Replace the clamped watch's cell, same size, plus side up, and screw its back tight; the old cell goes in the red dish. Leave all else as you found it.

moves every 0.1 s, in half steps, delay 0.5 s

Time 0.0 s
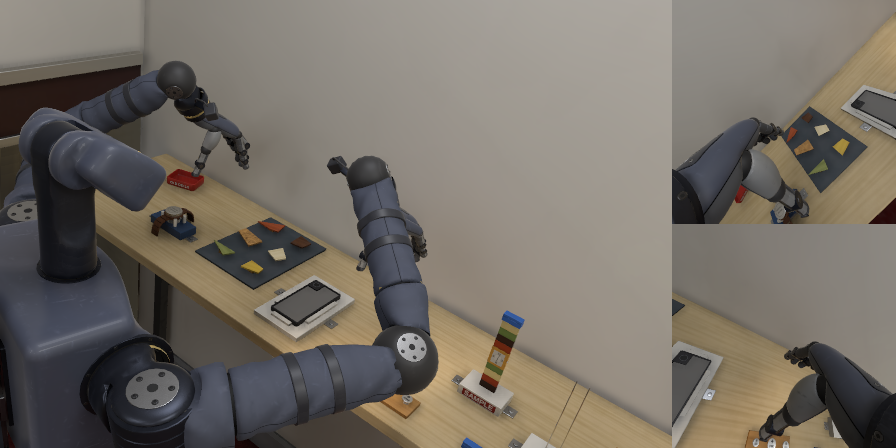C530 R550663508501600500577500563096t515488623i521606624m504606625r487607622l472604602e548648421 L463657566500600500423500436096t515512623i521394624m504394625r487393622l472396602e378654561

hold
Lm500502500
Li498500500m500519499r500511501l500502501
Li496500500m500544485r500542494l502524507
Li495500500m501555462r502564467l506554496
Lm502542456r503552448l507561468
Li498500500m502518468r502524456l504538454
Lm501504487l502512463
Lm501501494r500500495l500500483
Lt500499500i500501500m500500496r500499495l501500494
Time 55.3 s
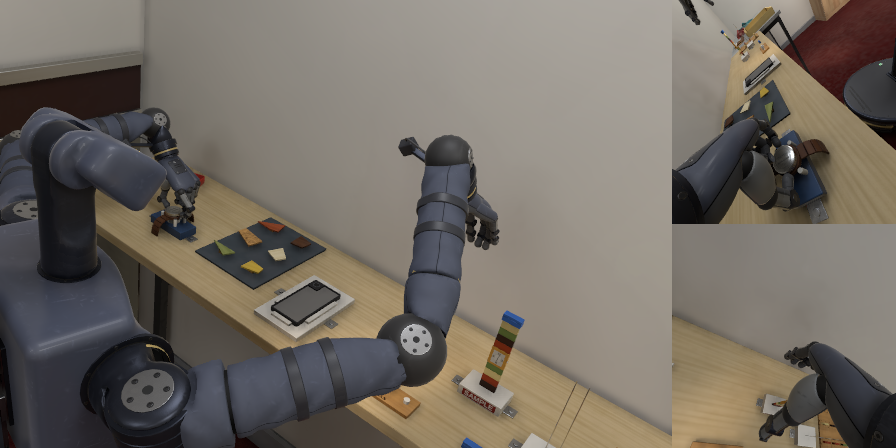C530 R577645499500600499577500563096t515488623i521606624m504606625r487607622l472604602e547639415 L434707595499600500415499552027t516482606i516424607m506457569r490459561l478460555e364661556

L499498498500414500500r500500502l500500501
L499498498499412498500l500500501
L499500498500412500500m500500501r500501501
L500500500500414500500r500501501
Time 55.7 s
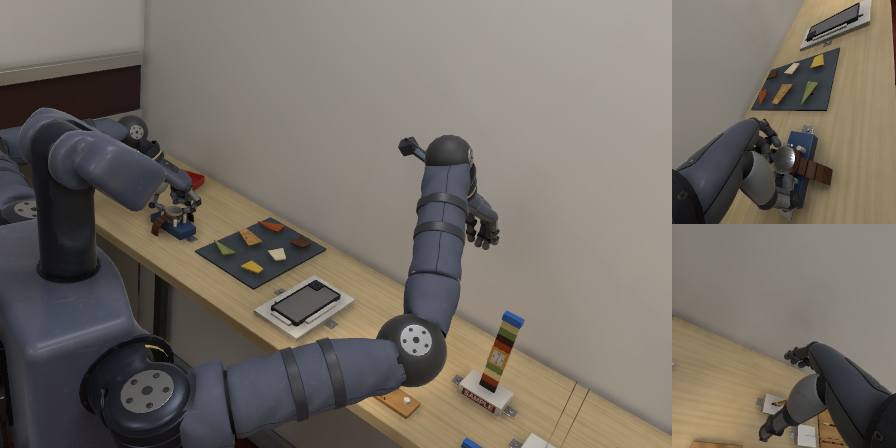C530 R577645499500600499577500563096t515488623i521606624m504606625r487607622l472604602e547639415 L434706595499600500402499480027t516483606i516424607m506457573r490459563l479461558e348659546

L500498500502420499500
L500498500502434499500t501495500i501505500
L500500500500464500500
Li500505500
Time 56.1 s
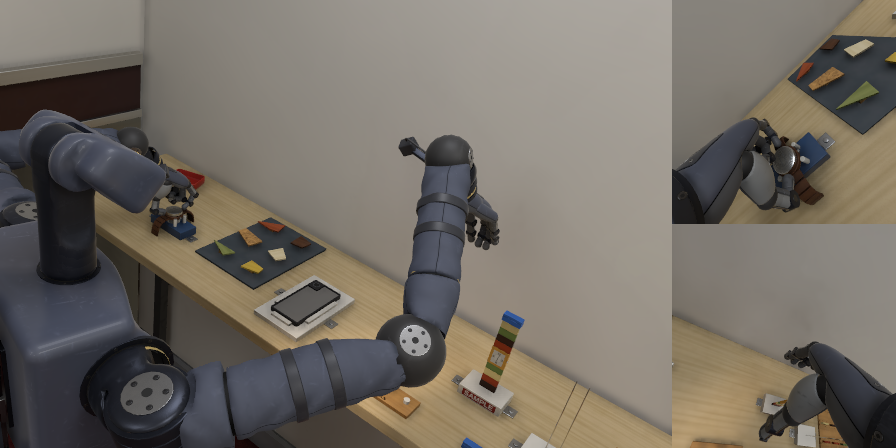C530 R577645499500600500577500563096t515488623i521606624m504606625r487607622l472604602e547639416 L434706594500600499434499425028t516483606i516423608m506457574r490459565l478461559e344659543

Lt500498500i500505500
L500500500498510501500t499501499i500502499
L500502500498534501500t500498499i501504498m500500498r500500498l501500498
L500502500500560500500t500495498i501507497m500500497r500500497
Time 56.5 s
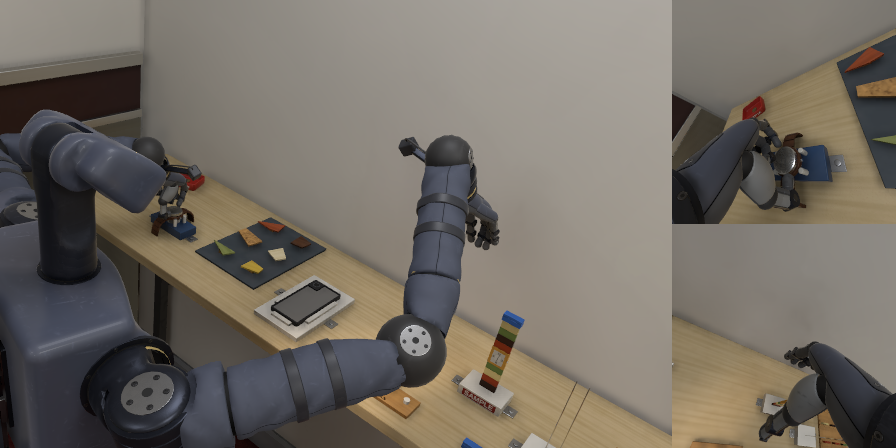C530 R577645499500600499577500563096t515488623i521606624m504606625r487607622l472604602e547639416 L434706594501600500480501402025t516481607i517426608m506457575r490460566l478461560e349660547

L500500500500576500500t500494499m500500497l501500497
L500500500500584500500t500492498i501508498m500500497r500500497
L500500500502586499500m500500497r500500497l501500497
L500500500501584497500m500500497
